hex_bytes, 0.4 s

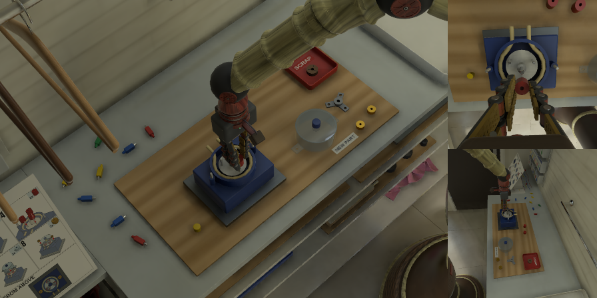R -58 1397 878, 1 100 0, 76 -1 65, 22. Camera 1563, -5 84 54, 100 7 0

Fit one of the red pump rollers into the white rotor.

7FC80586B800800800E06
